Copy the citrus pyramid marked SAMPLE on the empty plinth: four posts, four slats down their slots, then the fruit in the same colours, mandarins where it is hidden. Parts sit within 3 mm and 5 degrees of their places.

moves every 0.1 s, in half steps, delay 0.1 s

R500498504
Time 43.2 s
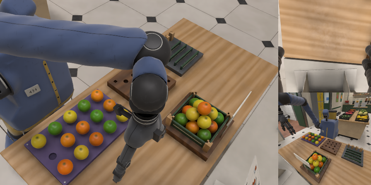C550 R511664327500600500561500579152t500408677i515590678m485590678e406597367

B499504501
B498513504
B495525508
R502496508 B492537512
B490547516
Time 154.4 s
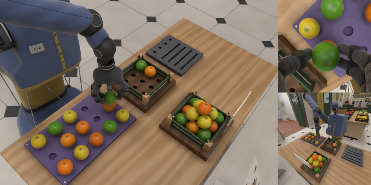C550 R487708412508600500401508487045t500466676i515533678m485534678e379580380

R593494580506472478500e547518499
R594500583508472477500e551526492
R595504581509472475500e553532487
R593508580509472475500e557536484
R593510580510474478500e561540486
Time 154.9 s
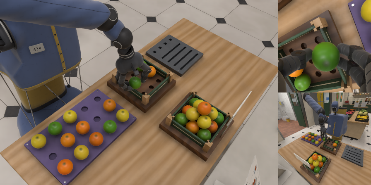C550 R512708433526596510411528463045t500466676i515533678m485534678e393584382

R592510577511476481500e565544491
R589512575511478481500e566546493
R576516566509482484500e562542496
R560520552507488488500e554538498
R537522532504494493500
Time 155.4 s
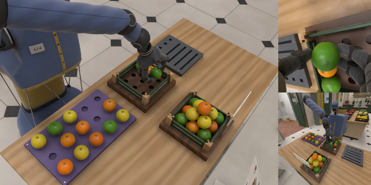C550 R535712452535591523425542450044t500467676i515533678m485534678e411593383

R516522516502496497500
R504512505
hold
R499498502501500498500
hold
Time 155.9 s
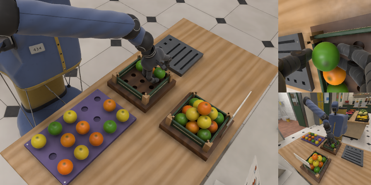C550 R538715455537589526427545449044t500467676i515533678m485534678e416597383

R501500503
R503506502
R505512503
R505514503502500501500
R503514504
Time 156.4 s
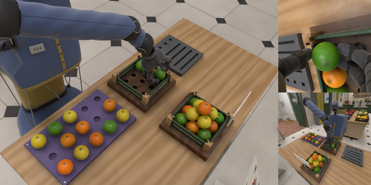C550 R539717455537589526427545449044t500467676i515533678m485534678e417598382

R499510502
R498506503
hold
R501500503
hold
hold
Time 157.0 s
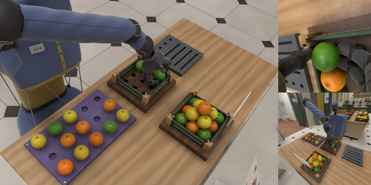C550 R539720455537589527427546449044t500467676i515533678m485534678e419600381

Rt500509498i500492498m500493499
R499496502t500503499i500497499m500498499
R497492501t500499500i500501500m500501500
R496486500t500498500i500502500m500502500
R496476500t500497500i500503500m500503500
R496466500t500496500i500504500m500504500
R484462491497504501500e475476504
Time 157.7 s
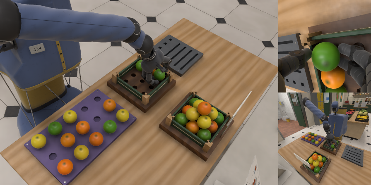C550 R538717455537589527427546449050t500464676i515536678m485537678e417599381

R466464479495508504500i500503500m500501500e463468504
R437472460493518512500i500501500e451464505
R416484441490528517500t500499500e444460505
R403490432489536524500e443458512
R400494430489542528500e451460518
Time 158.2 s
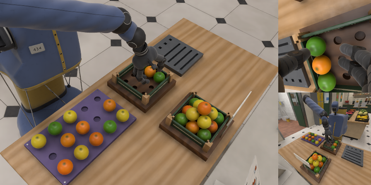C550 R526710446534592518418538457056t500461676i515539678m485539678e405590382

R399496427489546533500e460466519
R397496426490546534500e464472514
R398500424493544533500e465480505
R402506426495538529500e467488497
R416518437498530524500e475498488
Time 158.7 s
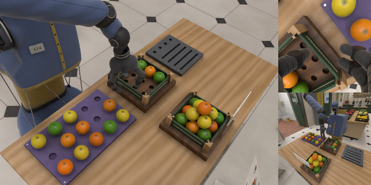C550 R498709425512599501401512492057t500460676i515539678m485539678e391581384

R434526449499522518500
R459528470498512512500
R481524489499506506500
R496514500498502503500
hold
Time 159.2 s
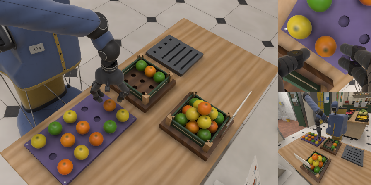C550 R483715414500600500400500510057t500460676i515539678m485539678e387583380

hold
R499498502
hold
hold
R501516503t500499500i500501500m500501500
R503536504500502500500
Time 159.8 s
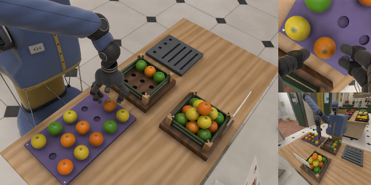C550 R483716413499600499400499510057t500460676i515539678m485539678e387583380

R503546504
R501544503
R499534502e514516487
R499520502e508510493
R500506504e503506495
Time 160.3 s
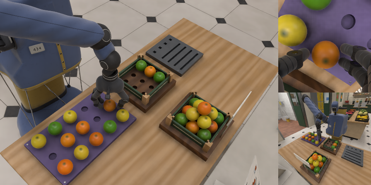C550 R483727413499600499401499511058t500459676i515540678m485540678e393588376

Re500504496
R501498503
hold
Rt500504500i500496500m500496500
Ri500495500m500495500
Rt500504500i500495500
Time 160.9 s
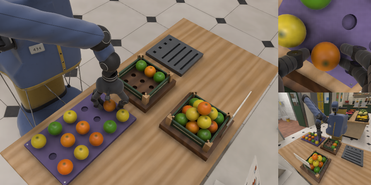C550 R483728413499600499401499511057t500460676i515539678m485539678e393588376

Rt500504500i500495500m500495500
Rt500499500i500499500m500500501
R501488503t500505499i500496499m500497499
R503476506500502500500t500510498i500493498m500493498
R515460518500508500500t500514496i500490497m500489497
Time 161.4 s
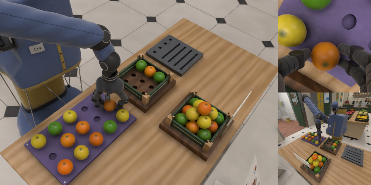C550 R483726414499600500401499511048t500464676i515534678m485535678e392588377

R528448532500520500500t500513497e508484523
R543442550500536500500t500513497i500489498m500489498e524486532
R556444564500550500500e539492533
R559454566500558500500e551502531
R559462566500562500500e555508529
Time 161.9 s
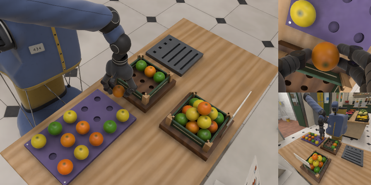C550 R495712426499600499411500546045t500465676i515533678m485534678e400584385

R559472566500562500500e560512527
R559484566500558500500e565518527
R551508556501544498500e561524518
R536530541501528498500
R519532522500514500500
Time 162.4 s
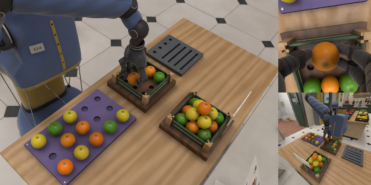C550 R509712441499600499440500580045t500465676i515532678m485533678e415589392

R507524508
R500512504
R499502502501500498500
hold
hold
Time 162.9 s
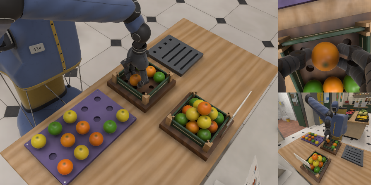C550 R510716442499600500442500581045t500465676i515532678m485533678e418591391

R501510503
R500520504501500498500
R501528503
R501526503
R501520503
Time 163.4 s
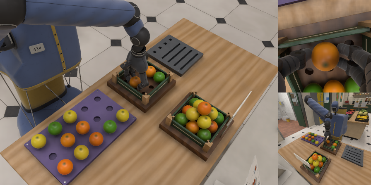C550 R511721442500600501442499581045t500465676i515532678m485533678e420595389

R499510502
R499504502
hold
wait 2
Rt500506499i500495499m500495499
R501496503t500499500i500499500m500499500
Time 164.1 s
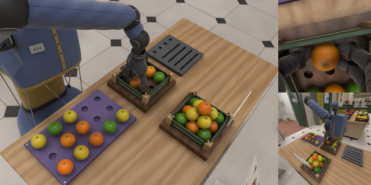C550 R510723442500600501442499581045t500465676i515532678m485533678e421596388

R501492503t500499500i500502500m500502500
R499486502t500498500i500503500m500503500
R498474503t500497500i500504500m500504500e491486511
R499464502i500503500m500503500
R496454495498502499500
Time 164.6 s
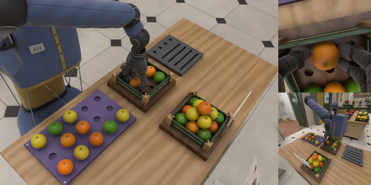C550 R510719442500600501442500581053t500461676i515536678m485537678e418593390

R492450482500504500500i500503500
R478458453499510502500t500499500m500501500
R466470421499516502500e444490464
R456486402500524500500m500501500e434500449
R451500395500528500500e435510440
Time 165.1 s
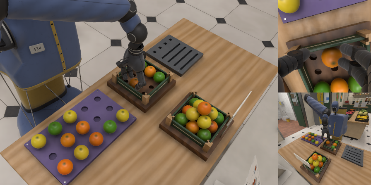C550 R505709429500600500450500586057t500460676i515539678m485539678e405589383

R451512392499530502500e441516442
R452516393499530502500e445518444
R453518396497528501500e445520446
R453518400497526501500e449520453
R461514414499520502500e456518464
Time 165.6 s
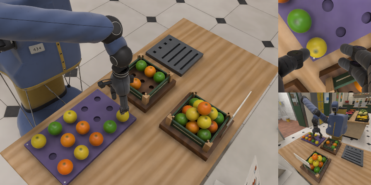C550 R493713403500600500472500596057t500460676i515539678m485539678e391593370

R469510432499516502500
R480506454497510501500
R487502474
R494500490497502501500
R498498499
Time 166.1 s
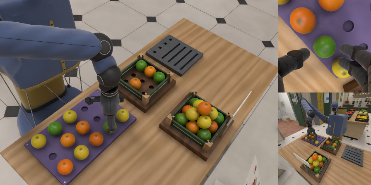C550 R486716386500600500485500599057t500460676i515539678m485539678e382596363

hold
hold
R500516504500498500500
R502534505
R503544504
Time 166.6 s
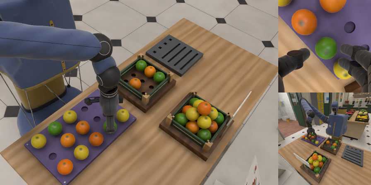C550 R485718386500600500485500599057t500460676i515539678m485539678e383598362

R501542503e515522486
R501532503e510516490
R500520504e508512491
R500508504
hold
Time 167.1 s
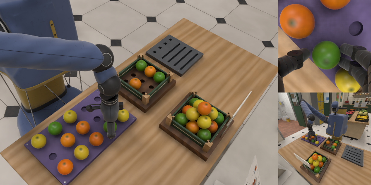C550 R486727386500600500484500599057t500460676i515539678m485539678e386601359

R499498502
hold
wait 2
Rt500504500i500495500m500495500
hold
Rt500505500i500495500
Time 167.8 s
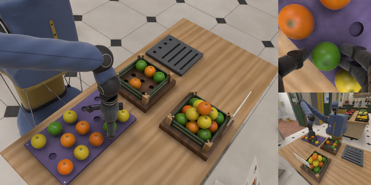C550 R486728386500600500484500599056t500460676i515539678m485539678e386601359

Rt500504500i500495500m500501500
Rt500502500i500498500m500498500
Rt500507499i500495499m500494499
Rt500512497i500491498m500489498
Rt500513497i500490498m500489498
R501492503t500514496i500488497m500488497
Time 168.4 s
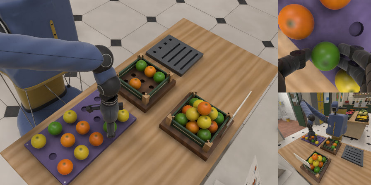C550 R486728386500600500484500599047t500465676i515534678m485534678e386601359

R501480503
R506460510
R513438521498504499500m500489498
R527426543493510501500e519460548
R545422567487520499500e548450573
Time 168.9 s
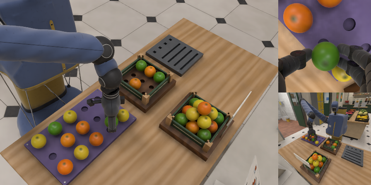C550 R488718388500600499487501599045t500466676i515533678m485533678e385598362

R562432585479526500500e577450592
R567446593477532501500e599466597
R565462592476534502500e610482599
R561474587476534502500e611488608
R557482583476532505500e608490618
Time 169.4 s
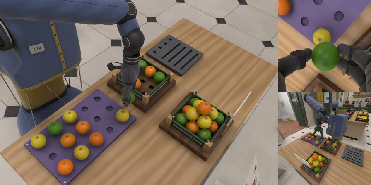C550 R504704409497598480513521597045t500466676i515533678m485533678e405587386

R557492583478530506500e607500624
R558502581481526505500e605512623
R556514575481524505500e599522622
R545536560486518504500e581526601
R531554543492510502500e568540550
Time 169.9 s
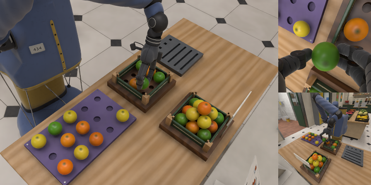C550 R519705429485592464535539585045t500466676i515533678m485533678e433588418

R514548520496504503500e547540506
R503532504e525528491
R498514499
R496502503499500497500
hold
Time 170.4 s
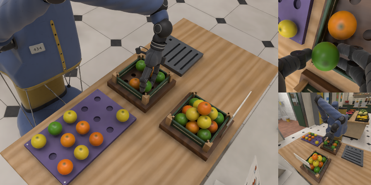C550 R522714433482591462538542583045t500466676i515533678m485534678e443595424

hold
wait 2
R498498499
R497498498
hold
hold
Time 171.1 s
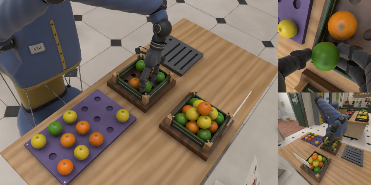C550 R521714432483591462538541583045t500466676i515533678m485534678e443595423

hold
R498504503
R497510505
R497514505e508506507
R498514503e507500513
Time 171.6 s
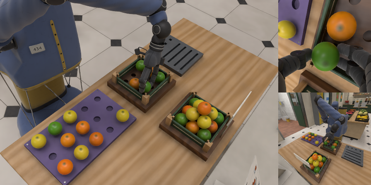C550 R521717433483591462538542583045t500466676i515533678m485534678e443595424

R499510502500502500500e505502507
R501506503
hold
hold
hold
